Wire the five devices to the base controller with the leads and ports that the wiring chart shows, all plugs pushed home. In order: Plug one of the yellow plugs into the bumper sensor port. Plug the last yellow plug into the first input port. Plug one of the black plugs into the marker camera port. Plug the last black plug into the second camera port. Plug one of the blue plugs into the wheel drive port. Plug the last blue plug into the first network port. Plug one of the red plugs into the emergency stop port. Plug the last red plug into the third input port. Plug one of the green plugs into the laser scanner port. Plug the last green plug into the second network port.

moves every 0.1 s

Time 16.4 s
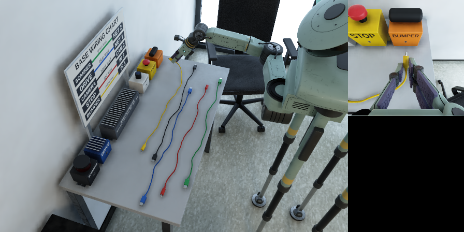C548 R506757593447583518532500595013e622716548

hold
hold
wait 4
R496502501498499495500
R492504503496499489500
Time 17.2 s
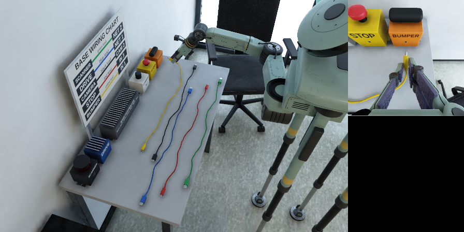C548 R506758593448584517531500595013e620715549

R489505504495499484500
R488504504495500482500
R487504504495500483500
R485503505495500484500
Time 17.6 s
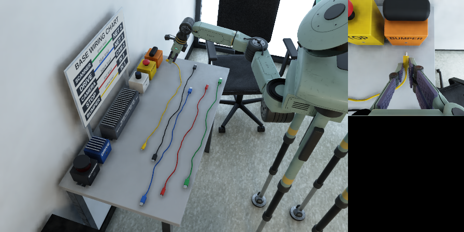C548 R501760595469595509530501595013e600709549

R487503505497500487500
R489501503498500491500
R492500502
R494500502
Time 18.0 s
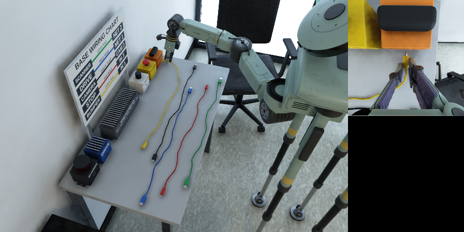C548 R496760596482598505530501595013e583707545

R496500502501500500500
R495500501
R496500502
R496500501
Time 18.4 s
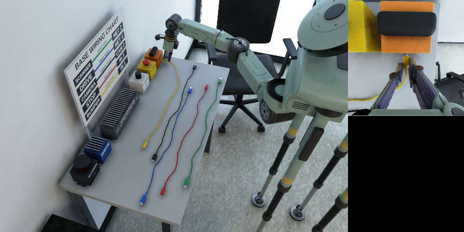C548 R495760597483598505530500595013e580707544

R497500501
R497500501
hold
hold
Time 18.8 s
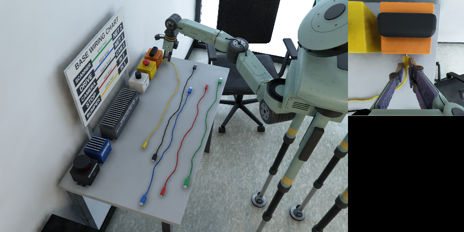C548 R494760597483598505530500595013e579707544

R496500501
R494500501
R492500502
R491500502
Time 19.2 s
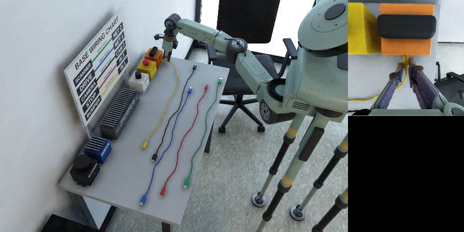C548 R494760597484599505530500595013e578707543

R490500503
R491500502
hold
R493500502
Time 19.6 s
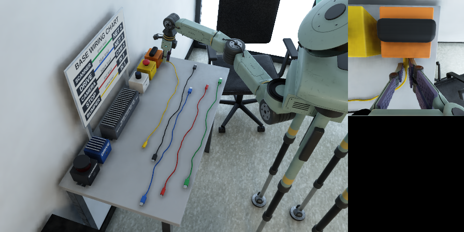C548 R493760598484599504530500595013e575707542

R496500501
R498500500
R500500499
R501500499
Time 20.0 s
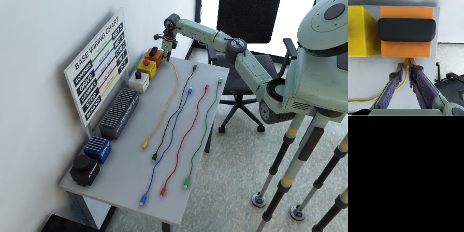C548 R493760598483598506530500595013e578707543

hold
hold
hold
R500499499500500500510
R500499499500500500508
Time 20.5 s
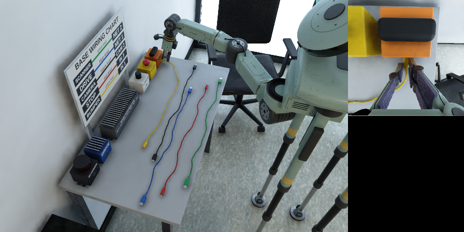C548 R493760597482598506530500595015e578707543

hold
hold
hold
hold
R502492500
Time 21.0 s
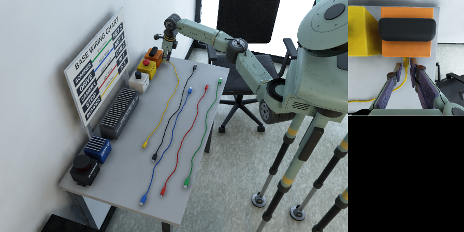C548 R493760597482598506530500595021e579707543

R505483498500499501513
R510474494500496503500
R513473487501493506500
R510475473502490510500
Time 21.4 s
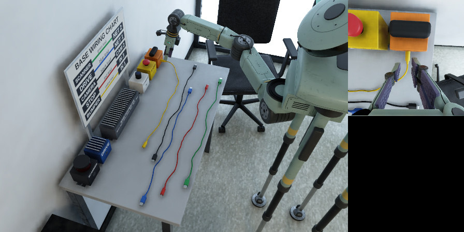C548 R496751595478597506525500597031e587703546

R503481457502487513500
R497488447502486514500
R493494445501485513500
R490498446499485513500
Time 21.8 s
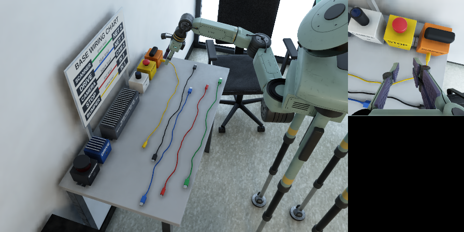C548 R496745575459591504507499600034e607705548

R488500445498484513500
R488500444498483513500
R489500444498483511500
R490500445497483510500
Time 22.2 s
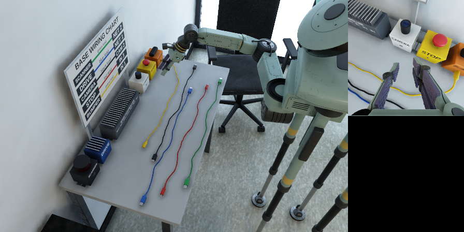C548 R491745553445583492484500599034e614713549

R489500445497482508500
R489500444497480506500
R489499445498480504500
R490500445499480501500
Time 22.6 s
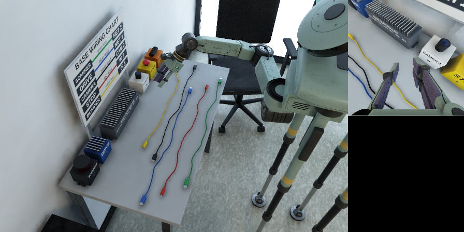C548 R487745530442577473458500591034e610719549

R491500446500480499500
R491500445502481497500
R491500446504481495500
R491500446506482493500
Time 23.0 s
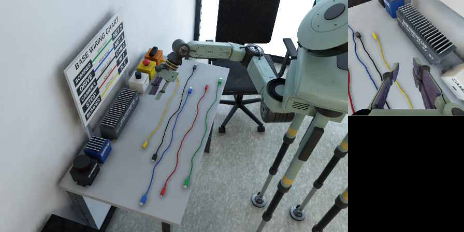C548 R483745507454580461435500576034e597718548

R491501447507483492500
R491501446508484492500
R492500447509485493500
R492501447510485493500
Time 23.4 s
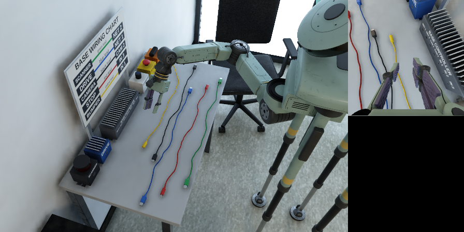C548 R480745486473588462419500559034e578709543

R491504447511485493500
R491508454512486493500
R493510460513486494500
R495513470512488495500
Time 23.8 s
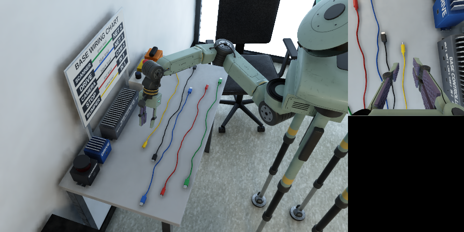C548 R476748466489596474409500541034e558701532

R496515480509491497500
R497514489506494498500
R498511494503496499500
R499506497
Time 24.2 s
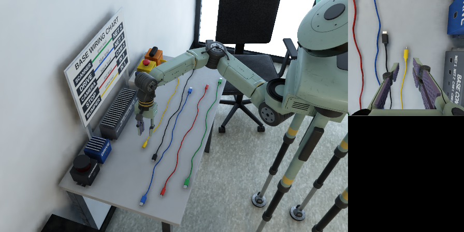C548 R475753460495598483405501531034e550700525

R500503499
R500501500
hold
hold
hold
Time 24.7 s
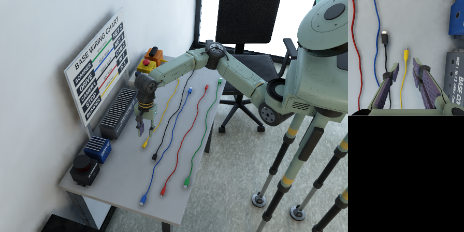C548 R475754460495598483405500531034e550701525

R499505498501501500490
R499510496501502500500
R498516494500503500500
R498519493500504500500
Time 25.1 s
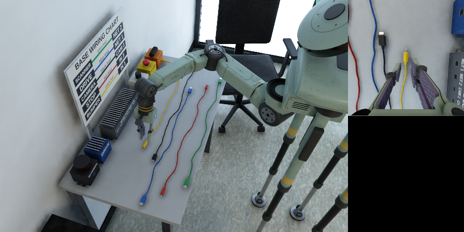C548 R474759458494598483406500534024e549702525

R498520494500504500500
R499518496
R499514498
R500509499501501501500
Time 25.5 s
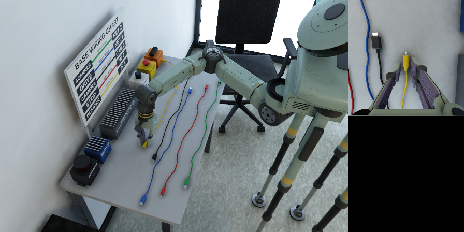C548 R474766456494598484407500537024e548705524

hold
R500501500500500500500
R500501500
R500501500500500500476
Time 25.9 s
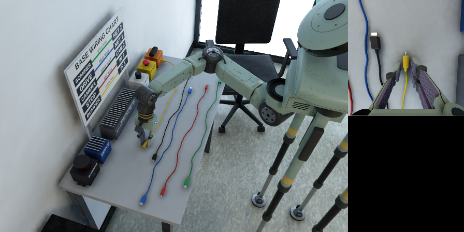C548 R474766456493599484407499537024e548705524

R500501500500500500500
hold
hold
hold
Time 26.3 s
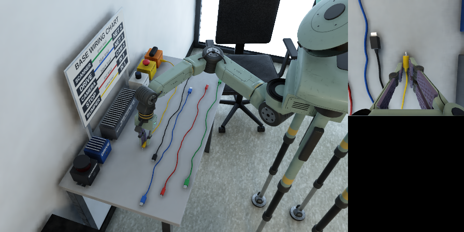C548 R474766456493599485407499537013e548705524

hold
hold
hold
hold
